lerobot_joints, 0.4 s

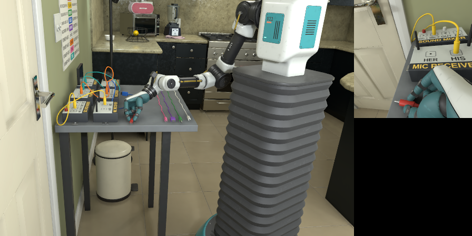R joints -2 24 96 34 -38 49, 510 -312 864, 41 60 -69, 83 -56 0, 1, tips 15 34 124, 16 56 126, 6 44 64, -10 41 57, -22 41 52. Torso joints 415. Base. Camera 1091 826 1338, -55 -76 -34, -82 57 6
{"j1.pos": -1.7, "j2.pos": 24.4, "j3.pos": 96.5, "j4.pos": 34.2, "j5.pos": -37.7, "j6.pos": 48.5, "grip.pos": 1, "thumb_x.pos": 15.3, "thumb_y.pos": 33.9, "thumb_z.pos": 124.2, "index_x.pos": 16.0, "index_y.pos": 55.7, "index_z.pos": 125.8, "middle_x.pos": 6.1, "middle_y.pos": 44.2, "middle_z.pos": 64.4, "ring_x.pos": -9.8, "ring_y.pos": 41.1, "ring_z.pos": 57.1, "little_x.pos": -21.5, "little_y.pos": 40.8, "little_z.pos": 51.8, "t1.pos": 415.3, "forward.pos": 0.0, "left.pos": 0.0, "turn_left.pos": 0.0}

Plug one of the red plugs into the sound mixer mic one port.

{"j1.pos": 1.9, "j2.pos": 20.9, "j3.pos": 94.9, "j4.pos": 35.6, "j5.pos": -40.8, "j6.pos": 43.0, "grip.pos": 0, "thumb_x.pos": 15.6, "thumb_y.pos": 39.5, "thumb_z.pos": 122.4, "index_x.pos": 16.3, "index_y.pos": 50.6, "index_z.pos": 124.0, "middle_x.pos": 6.1, "middle_y.pos": 44.2, "middle_z.pos": 66.4, "ring_x.pos": -10.2, "ring_y.pos": 41.3, "ring_z.pos": 59.5, "little_x.pos": -21.4, "little_y.pos": 40.5, "little_z.pos": 53.1, "t1.pos": 415.4, "forward.pos": 0.0, "left.pos": 0.0, "turn_left.pos": 0.0}
